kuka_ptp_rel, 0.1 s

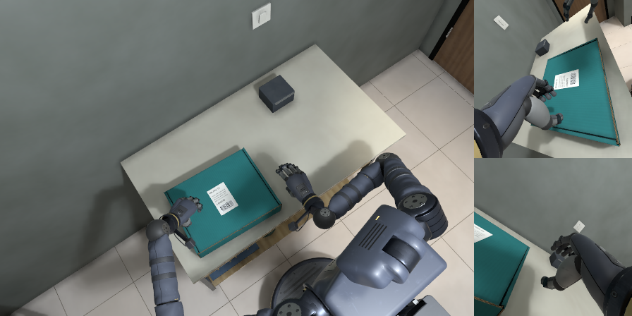R joints 40 32 -86 130 -36 -101 84, 458 -80 1000, 64 -7 -77, 76 -8 64, 64, tips 15 8 124, 21 86 125, 4 86 125, -13 87 122, -27 89 109. L joints 55 57 -56 89 102 -62 -50, 554 259 999, 4 -8 -100, -37 92 -9, 41, tips 15 -19 124, 21 -75 125, 4 -75 125, -12 -76 122, -27 -78 110. Torso joints 775. Base. Camera 102 300 2336, 36 -20 -91, -61 -79 -6

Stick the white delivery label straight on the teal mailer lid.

R: PTP_REL {A1 0.03, A2 0.05, A3 0.04, A4 0.08, A5 0.05, A6 -0.01, A7 -0.03}
R: GRIP(63.8)
L: PTP_REL {A1 -0.25, A2 1.93, A3 1.12, A4 -1.24, A5 1.98, A6 0.01, A7 -1.02}
L: GRIP(53.2)
L: SET_thumb({thumb_x -0.2, thumb_y 2.7, thumb_z 0.0})
L: SET_index({index_x 0.0, index_y -2.7, index_z 0.0})
L: SET_middle({middle_x 0.0, middle_y -2.8, middle_z 0.0})
L: SET_ring({ring_x 0.0, ring_y -2.9, ring_z 0.0})
L: SET_little({little_x 0.0, little_y -2.7, little_z 0.0})
